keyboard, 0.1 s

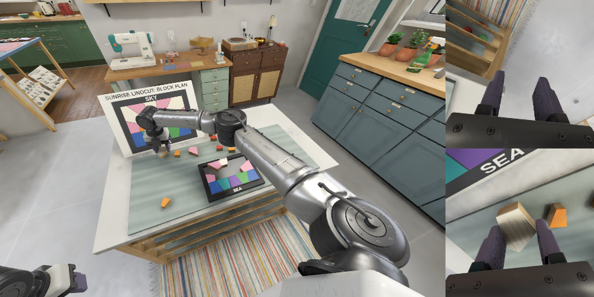R -285 517 477, 0 100 0, 99 0 14, 45. L -378 506 -14, -1 100 0, -77 -1 -64, 42. Base. Head -60 47. Camera 1327, 0 74 68, 100 0 0

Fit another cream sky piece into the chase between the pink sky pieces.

R> d1 r2 x6
